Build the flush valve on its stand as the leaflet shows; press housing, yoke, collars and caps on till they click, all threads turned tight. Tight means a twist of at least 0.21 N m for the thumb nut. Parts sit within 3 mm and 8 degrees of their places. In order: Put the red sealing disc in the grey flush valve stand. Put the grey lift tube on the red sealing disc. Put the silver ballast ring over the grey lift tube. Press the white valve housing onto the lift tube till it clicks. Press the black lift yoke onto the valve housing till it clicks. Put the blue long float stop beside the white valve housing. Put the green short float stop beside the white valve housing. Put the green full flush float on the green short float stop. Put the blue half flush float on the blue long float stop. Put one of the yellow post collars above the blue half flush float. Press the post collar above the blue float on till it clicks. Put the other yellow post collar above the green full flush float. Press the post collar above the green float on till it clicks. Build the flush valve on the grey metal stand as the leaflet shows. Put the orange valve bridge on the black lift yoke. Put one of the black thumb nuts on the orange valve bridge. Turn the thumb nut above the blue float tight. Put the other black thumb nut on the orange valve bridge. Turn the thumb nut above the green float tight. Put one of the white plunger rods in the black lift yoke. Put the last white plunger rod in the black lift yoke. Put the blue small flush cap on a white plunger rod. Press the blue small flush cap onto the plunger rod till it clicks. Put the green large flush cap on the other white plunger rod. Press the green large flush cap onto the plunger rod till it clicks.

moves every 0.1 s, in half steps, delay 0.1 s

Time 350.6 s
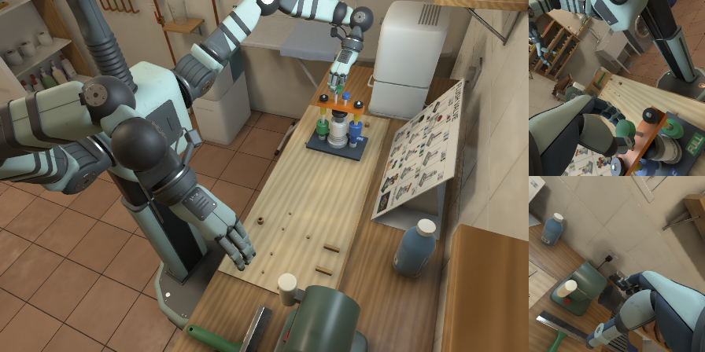C548 R473616319499600500582500443081t513490603i518589604m503590605r489590602e385572336 L542658478500600500558500581025t513482604i520445605m506444606r492464547e489593500

hold
L496498501
hold
L496498499
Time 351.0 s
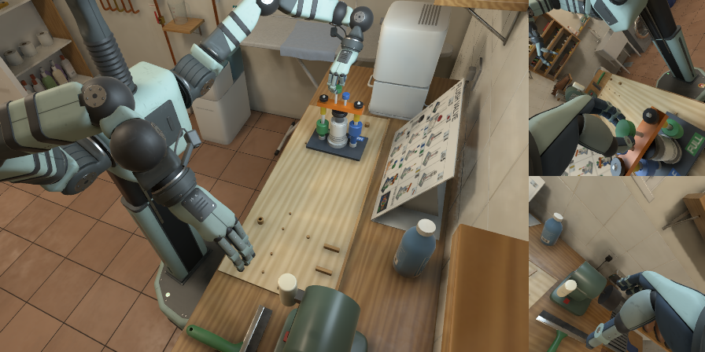C548 R473616319499600500582501443081t513490603i518589604m503590605r489590602e385572336 L542657478500600500558500581025t513482604i520445605m506444606r492464547e489593500

L495498496
hold
hold
hold
